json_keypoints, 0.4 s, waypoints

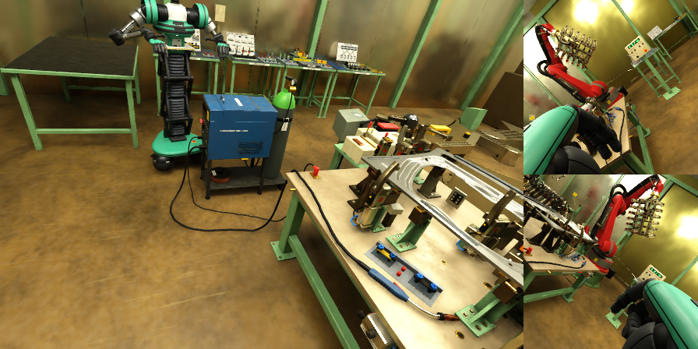R 534 -259 1180, 48 11 -87, 85 18 50, 50, tips 15 2 124, 15 91 125, 6 43 75, -10 40 66, -22 39 60. L 534 158 1183, 50 -10 -86, -84 18 -51, 22, tips 15 -28 125, 24 -65 125, 6 -66 125, -10 -40 66, -21 -39 60. Base. Camera 2450 -816 1631, -65 53 -55, 54 83 15
{"right": {"points": [476.2, -272.8, 1284.1, 504.5, -265.8, 1162.5, 564.0, -253.1, 1197.3], "thumb": [14.7, 2.1, 123.9], "index": [14.9, 91.1, 124.9], "middle": [6.3, 43.3, 74.6], "ring": [-10.0, 40.1, 66.2], "little": [-21.6, 39.1, 59.5]}, "left": {"points": [474.5, 170.0, 1286.5, 516.3, 162.2, 1172.3, 551.9, 154.4, 1193.7], "thumb": [15.1, -28.1, 124.7], "index": [24.0, -65.2, 125.2], "middle": [6.2, -65.5, 125.2], "ring": [-10.0, -39.8, 65.8], "little": [-21.1, -38.9, 59.5]}, "base": [0.0, 0.0, 0.000]}

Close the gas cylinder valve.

{"right": {"points": [475.6, -269.8, 1284.9, 503.9, -263.1, 1163.3, 563.5, -250.3, 1198.1], "thumb": [14.7, 1.9, 123.9], "index": [15.0, 91.3, 124.9], "middle": [6.4, 43.3, 73.8], "ring": [-10.1, 40.0, 65.8], "little": [-21.3, 39.2, 59.5]}, "left": {"points": [474.0, 172.9, 1286.4, 515.9, 164.9, 1172.3, 551.5, 157.1, 1193.7], "thumb": [15.0, -28.2, 124.7], "middle": [6.2, -65.4, 125.1], "ring": [-10.0, -39.7, 65.8], "little": [-20.7, -39.0, 59.6]}, "base": [-7.0, 90.5, -0.159]}
